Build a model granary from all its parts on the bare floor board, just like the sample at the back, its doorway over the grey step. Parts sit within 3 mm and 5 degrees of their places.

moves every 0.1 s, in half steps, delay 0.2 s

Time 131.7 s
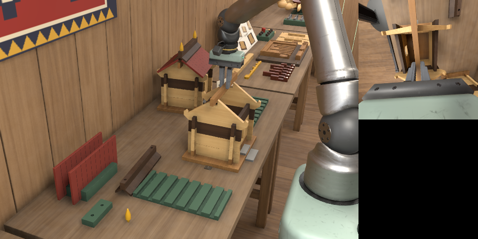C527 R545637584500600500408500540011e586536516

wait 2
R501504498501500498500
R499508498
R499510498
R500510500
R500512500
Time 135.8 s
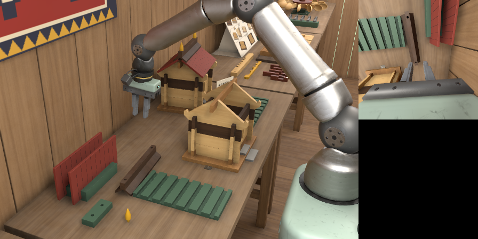C527 R467651549492600504409491540027e544556512

R389530450502500507500
R393532453
R404530458501500504500
R420528465503500505500
R448522479
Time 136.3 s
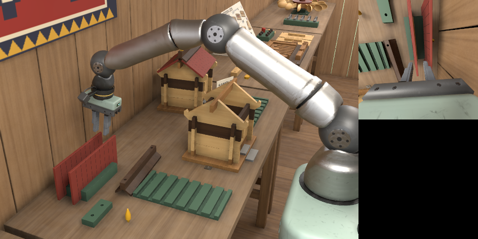C527 R437659536488599505409487540027e525577505

R470518487
R487514496
R496508499
R498502499
R500500500
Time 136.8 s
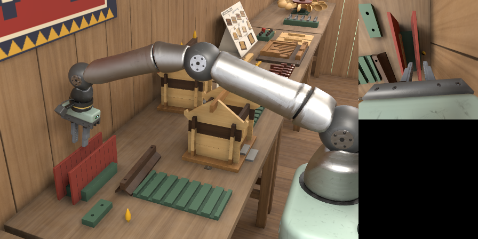C527 R426665531486599506409485540027e519587502

hold
hold
R499510502
R498520501
R495530503
R493534502
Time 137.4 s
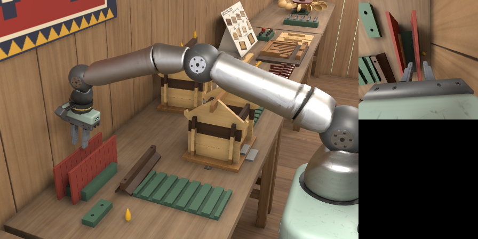C527 R426666531486599506409485540027e519587503

R496528501
R498516499
R500506500
hold
R499500502
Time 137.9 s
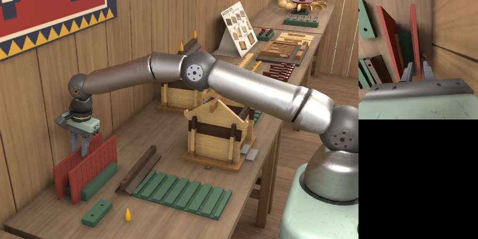C527 R425673532486599506409485540027e517593503

R499500502500500500473
R500500500
hold
hold
hold
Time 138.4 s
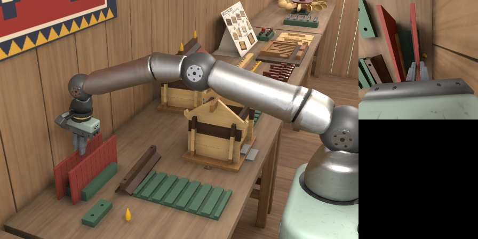C527 R426673532487599506409485540009e517593503

hold
R498484499
R498462499
R498424501
R501396504
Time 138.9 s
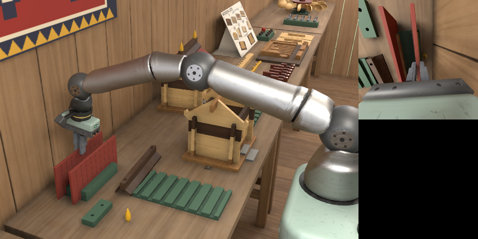C527 R426670531488599506409486540009e518592503

R518384511498500499500
R545390517494500490500
R571408528494500484500
R595426537491500479500
R608444543489500478500
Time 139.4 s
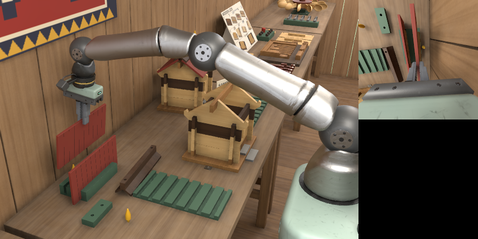C527 R435642535493600503409492540008e524576504

R614458546490500476500
R616462545489500474500
R616462545489500474500
R618462548489500474500
R618462548489500474500
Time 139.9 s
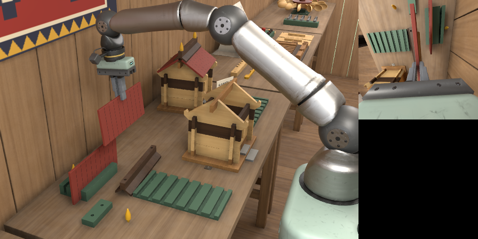C527 R462631546512599494409514540008e535565510

R618462548489500474500
R618462546489500474500
R616460545489500474500
R616460547489500474500
R618460548490500476500
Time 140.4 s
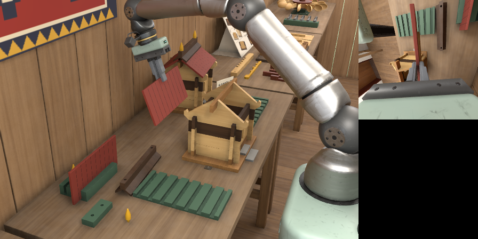C527 R494620559535592485415538537008e547557517

R616460547489500478500
R616460547492500483500
R613466548497500489500
R614476546497500489500
R610494545494500486500
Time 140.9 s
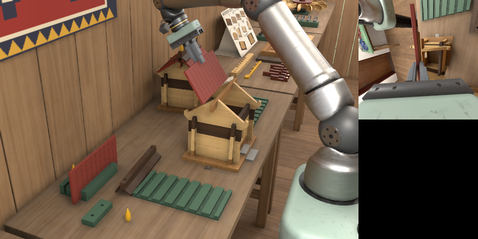C527 R529609573552583477424556533008e560550522

R587538537489500478500
R562578524487500471500
R530594511490500476500
R510586501494500486500
R502562499498498493500
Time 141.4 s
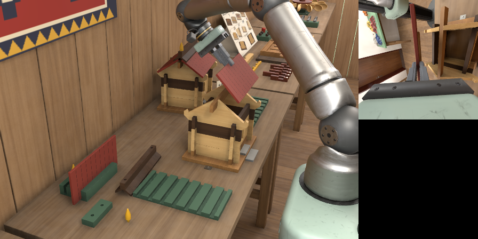C527 R549622582566569470437572527008e563556529

R500540500
R500520500
R500508500
hold
hold
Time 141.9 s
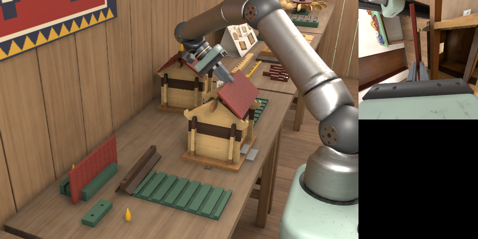C527 R550632582568567470439574526008e561561532

hold
R502510501501500498500
R504518499
R502518499
R500514500
R500512500
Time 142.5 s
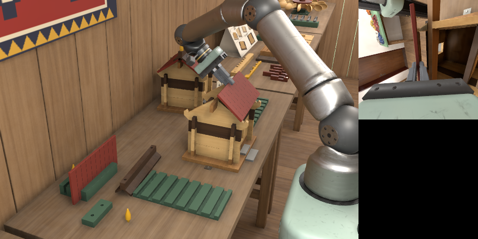C527 R550635581569566471439575526008e560561532

R500510500
R500506500
hold
hold
hold
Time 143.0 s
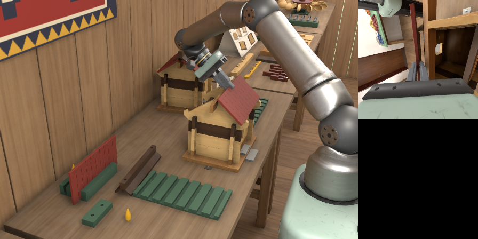C527 R550638581569566470439575526008e560562533

R500500500500500500510
R500500500500500500506
hold
hold
hold
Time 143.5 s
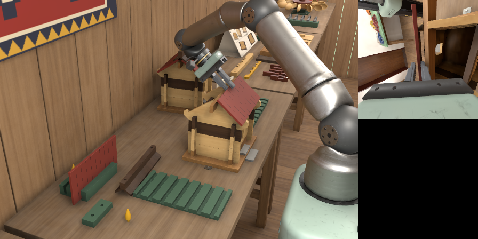C527 R550638581569566470439575526014e560562533

hold
R491492504
R482484505
R472482503501500502500
R464486496503500505500
R440500477505500512500
R416518458506500516513
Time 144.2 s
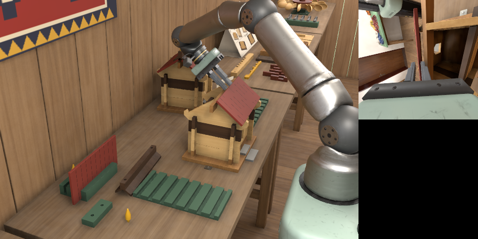C527 R546634582568567471438574527014e558564532

R401526445509500519500
R393530443511500522500
R391530443510500524500
R391530444508500523500
R391530444508500523500
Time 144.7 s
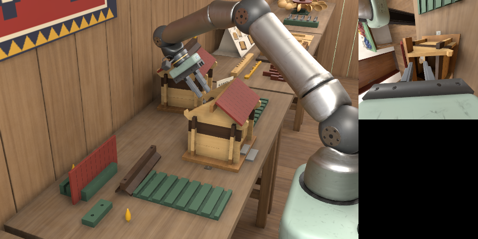C527 R524639571557578476428562532027e552562527

R391530443510500524500
R391530443510500524500
R391528444510500524500
R391530444510502524500
R391528443510500524500
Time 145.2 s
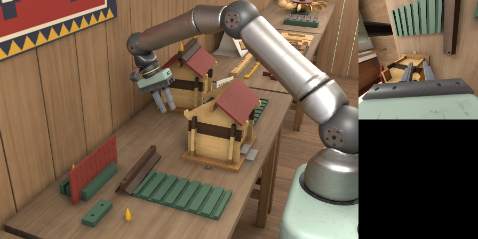C527 R490648553537592485416540536027e541565518

R391528443510500524500
R391528444510500524500
R391528444510500524500
R393530445508500523500
R403528452509500521500
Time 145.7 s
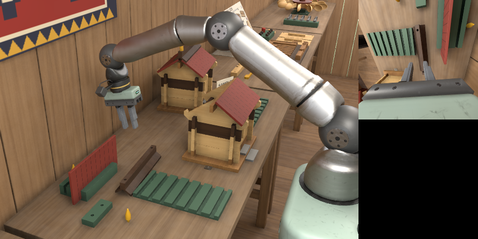C527 R460656538516598493410517539027e530572510

R420526461508500517500
R447522475505500512500
R470520487504500507500
R489514495
R497508497
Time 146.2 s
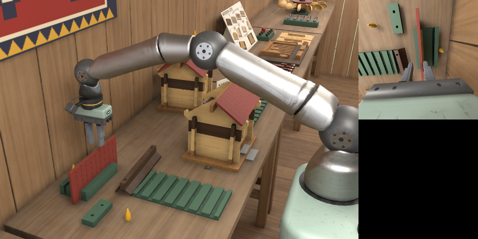C527 R439663527501600499408501540027e522581503

hold
R499500502
hold
hold
R500510500
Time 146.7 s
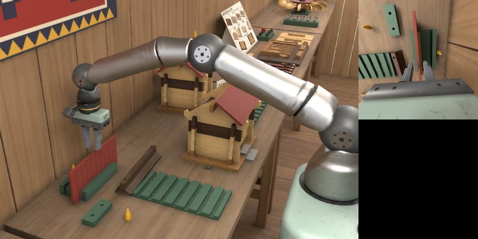C527 R438665526500600500408500540027e522581503

R500522500
R500530500
R500534500
R500528500
R500516500
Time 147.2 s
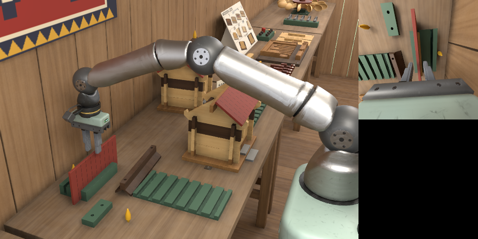C527 R438670526501600500408500540027e521584503

R500506500
hold
R500500500500500500474
hold
hold
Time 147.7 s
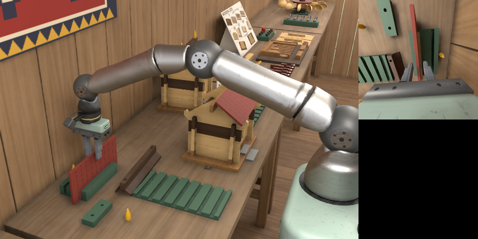C527 R438673526500600500408500540022e520585504

hold
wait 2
R500484500
R504462501
R516434509499512498500
R531418515495526495500
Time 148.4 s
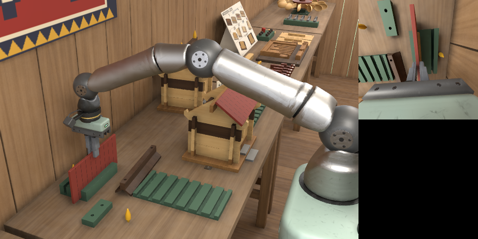C527 R438669526500600500408500540008e521583503

R554428523493544488500
R568450532491554487500
R575466536489560487500
R575472536487560488500
R571476535486560490500
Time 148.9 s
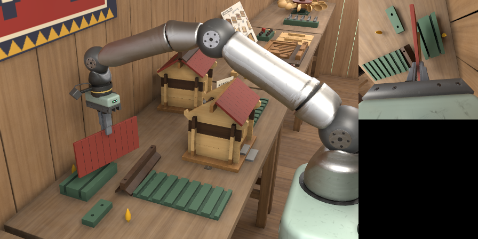C527 R453653533507599492433511573008e530570507

R569478534486560492500
R570476532485560494500
R569476534485560496500
R567476533484558498500
R566478533484558500500
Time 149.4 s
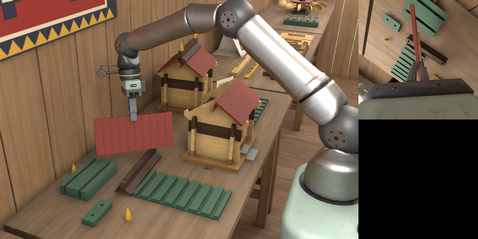C527 R472647543504596474485526595008e543559514

R563478534484558500500
R563476536485558502500
R563476534484556504500
R563476534486556506500
R560478538487556509500
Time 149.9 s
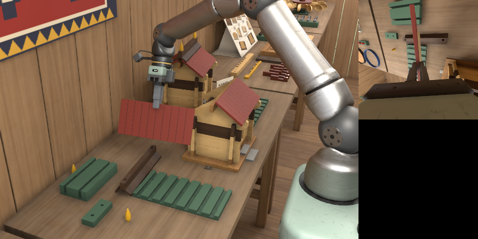C527 R490640552484591463536541584008e559548518

R560478538487556509500
R560476538489556509500
R558476537490556512500
R560478540490554512500
R561478542492554512500
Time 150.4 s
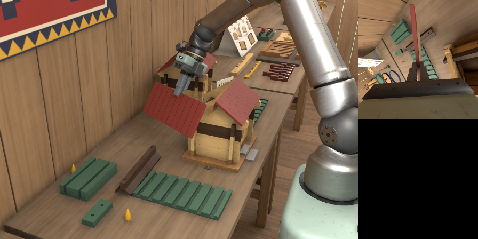C527 R505635561459585468567552553008e573541516

R559478541494554513500
R560478540496554513500
R559480541498552514500
R560480544500552515500
R560484544500554515500
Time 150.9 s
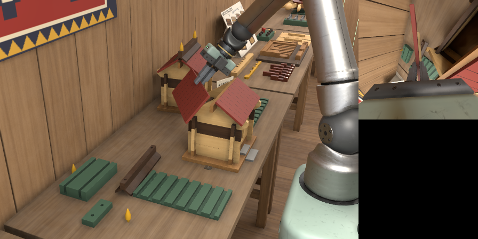C527 R521629573437577491576564510008e586533510

R561492542500552515500
R552506535503544511500
R544520529504536509500
R526524518503522505500
R512524508501508502500
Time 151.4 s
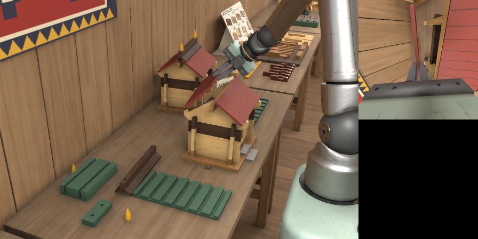C527 R538628585431568526563574476008e595528504

R502518501500502500500
R500510500
hold
hold
R495508503499500504500
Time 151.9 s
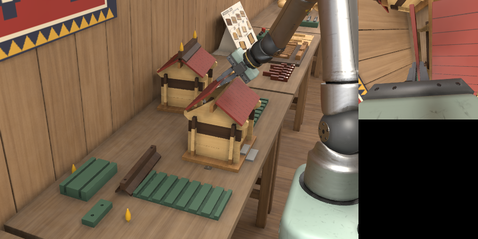C527 R540632586432567529562574473008e595529506

R493518504501498504500
R495518505501498502500
R500512500499500502500
R501510498
R500512500
hold
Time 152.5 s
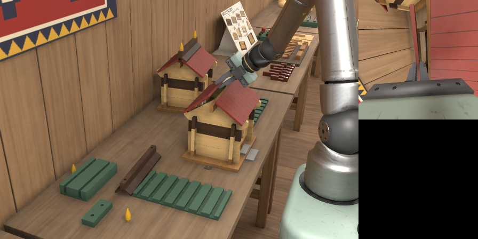C527 R539636586430566529560575474008e594531510

hold
hold
R500500500
R500500500500500500510
R500500500500500500506
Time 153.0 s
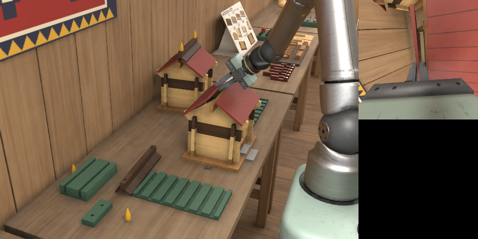C527 R539638587430566529560575473008e594532511

hold
hold
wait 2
R509492496
R519482493
R522470489
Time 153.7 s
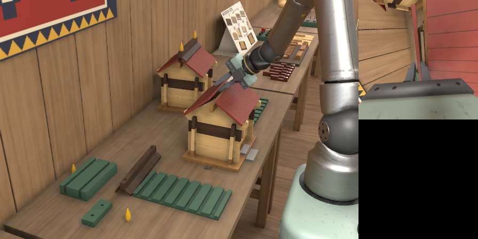C527 R539638586430566529560575473014e594532511

R513462489499500498500
R481456478496500491500
R446456464493498481524
R418488452491498474500
R407524447490498470500
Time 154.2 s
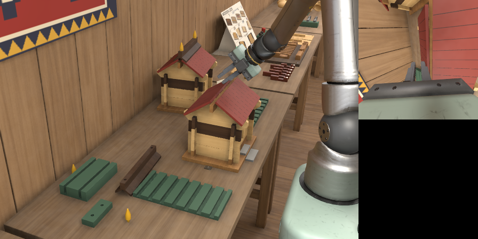C527 R537627581435572526566570472018e594526499

R410542450489498472500
R420542453491500474500
R427540457492500477500
R427538457492498477500
R422542453491498474500
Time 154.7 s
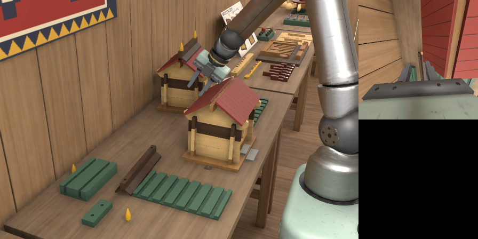C527 R514636567455588518581548468038e579529497

R417546450489500472500
R409550445487500471500
R406552444488498470500
R409558445490498470500
R413566447489498472500
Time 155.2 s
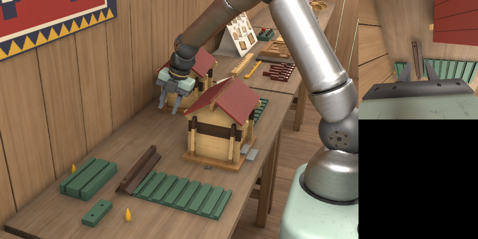C527 R490649553480598508591521465038e553540495

R428584455489498478500
R443598465492500483500
R468600481496500491500
R486592492499500498500
R497568497
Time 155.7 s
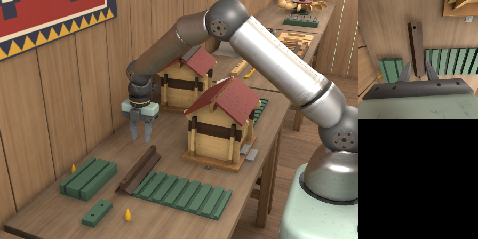C527 R472673542500600500594500466038e530562495

R500542500
R502520501
R501510502
hold
R500500500
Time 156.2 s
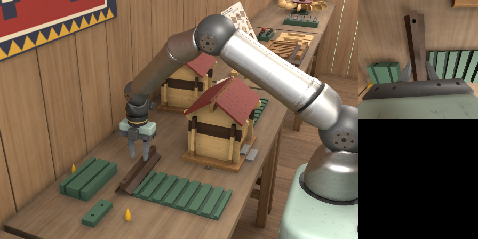C527 R472684542500600500594500465038e526568498

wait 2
R500512500
R500524500
R500534500
R500536500
R498528501
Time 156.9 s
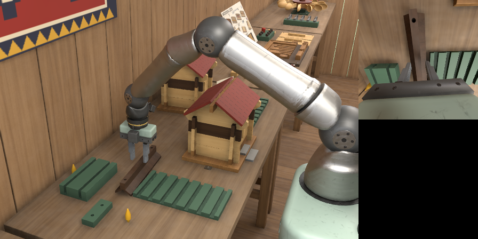C527 R472687542500600500594500465038e525571498

R498518499
R500508500
hold
hold
R501500498500500500463
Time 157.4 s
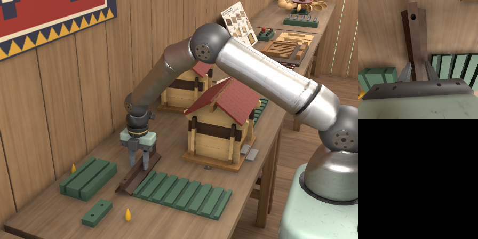C527 R472693542500600500594500465038e524574499

hold
hold
hold
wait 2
R500482500
R500458500
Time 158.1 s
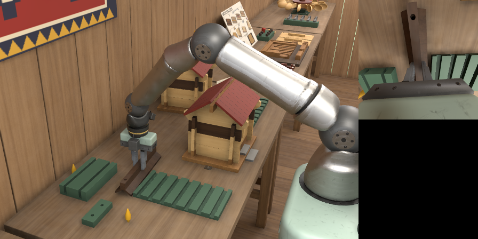C527 R472693542500600500594500465018e524574499

R499424502
R499396502
R503378503
R511374505
R531382517
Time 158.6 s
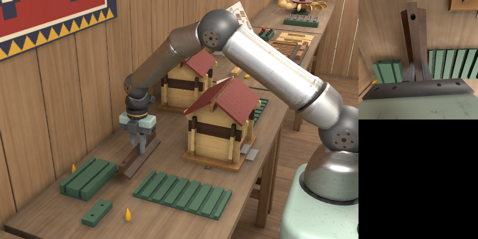C527 R472670542500600500594500465018e530561495

R554392530
R575412544501502498500
R591430553
R598444557498502499500
R602448558498502499500
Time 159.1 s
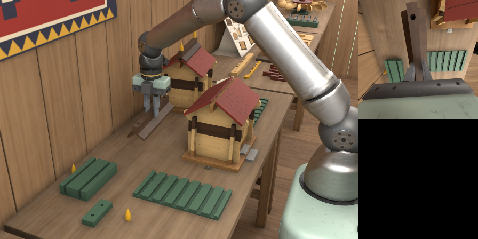C527 R485645550500600500594500465018e542547494

R602450560500504500500
R602452560
R604452558501502498500
R604452558501502498500
R604454558
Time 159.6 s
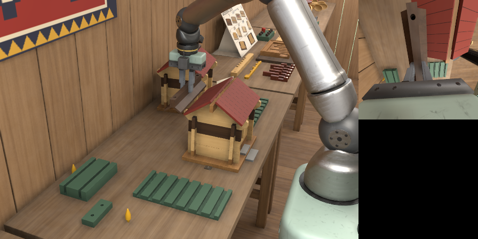C527 R517630568500600500593500462018e561536497

R602462560500502500500
R591490553500504500500
R574516541
R545528525
R518528511
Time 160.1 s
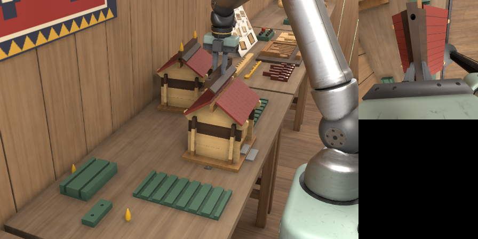C527 R541623581500600500592500461018e570533501

R504522501
R498512499
hold
hold
hold
